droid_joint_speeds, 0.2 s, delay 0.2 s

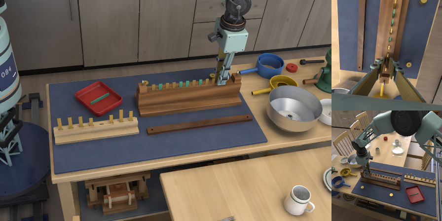R joints -11 56 72 0 51 -19, 973 186 120, 0 0 -100, -50 87 0, 18. Torso joints 166. Base. Camera 1019 -1042 1081, -14 70 -69, 96 27 8

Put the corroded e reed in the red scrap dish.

[0.01, -0.13, 0.08, 0.00, 0.06, -0.01, 0.90, 0.000, 0.000, 0.000, 0.00]
